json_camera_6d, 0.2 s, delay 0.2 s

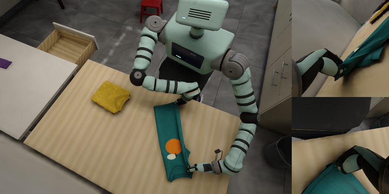R 190 42 1042, -68 40 62, 73 23 65, 0, tips 15 37 102, 18 49 105, 7 47 104. L 234 378 871, -53 43 73, 84 15 52, 0, tips 14 -36 102, 17 -49 105, 2 -46 104. Base. Camera 995, -2 -45 -89
{"right": {"position": [0.190, 0.042, 1.042], "rotation": [-0.113, -0.888, 0.446, 0.727, 0.232, 0.646], "gripper": 0.000, "thumb": [0.015, 0.037, 0.102], "index": [0.018, 0.049, 0.105], "middle": [0.007, 0.047, 0.104]}, "left": {"position": [0.234, 0.378, 0.871], "rotation": [-0.115, -0.888, 0.445, 0.838, 0.154, 0.524], "gripper": 0.000, "thumb": [0.014, -0.036, 0.102], "index": [0.017, -0.049, 0.105], "middle": [0.002, -0.046, 0.104]}, "base": [0.000, 0.000, 0.000]}

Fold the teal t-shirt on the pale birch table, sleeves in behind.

{"right": {"position": [0.215, 0.042, 1.053], "rotation": [-0.113, -0.888, 0.446, 0.721, 0.236, 0.652], "gripper": 0.000, "thumb": [0.019, 0.068, 0.081], "index": [0.016, 0.024, 0.091], "middle": [0.004, 0.035, 0.098]}, "left": {"position": [0.257, 0.380, 0.882], "rotation": [-0.112, -0.888, 0.446, 0.828, 0.165, 0.536], "gripper": 0.000, "thumb": [0.018, -0.069, 0.080], "index": [0.016, -0.022, 0.090], "middle": [0.004, -0.035, 0.098]}, "base": [0.000, 0.000, 0.000]}
